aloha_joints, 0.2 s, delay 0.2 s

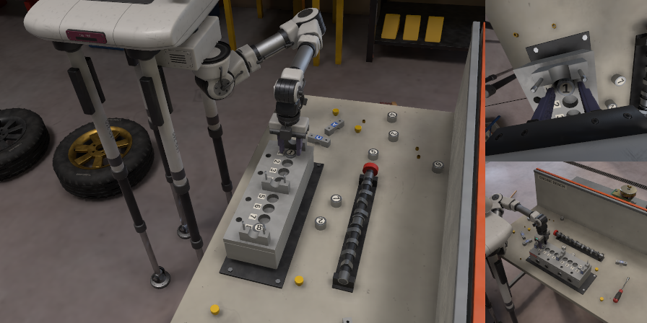R joints -49 103 79 139 73 87 -1, 524 -119 958, 0 0 -100, 100 1 0, 44. Torso joints 622. Base. Camera 891 -1220 1997, -32 66 -68, 93 34 -11
[-0.857, 1.799, 1.384, 2.425, 1.278, 1.518, -0.019, 0.40, 0.622, 0.000, 0.000, 0.000]

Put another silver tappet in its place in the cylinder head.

[-0.916, 1.845, 1.214, 2.322, 1.124, 1.630, 0.092, 0.49, 0.622, 0.000, 0.000, 0.000]
